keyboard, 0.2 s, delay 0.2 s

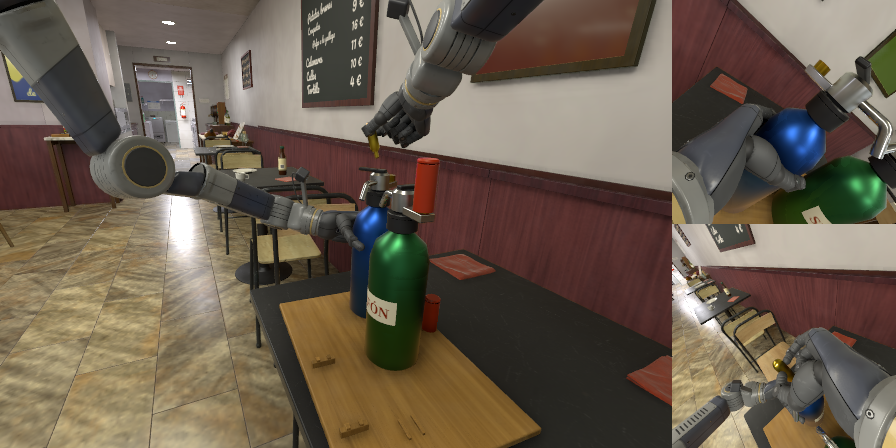R 64 35 613, -65 64 42, 57 3 82, 6, tips 18 32 107, 18 60 108, 6 45 63, -10 43 56, -22 42 51. L 91 236 613, 62 21 -76, -78 0 -63, 86, tips 15 7 123, 21 -95 125, 4 -94 126, -13 -94 122, -28 -93 108. Base. Camera 409, 1 32 95, 100 -2 0

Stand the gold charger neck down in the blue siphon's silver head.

R> d18 f7 w20 i4 q3 j5 x6 L> x15
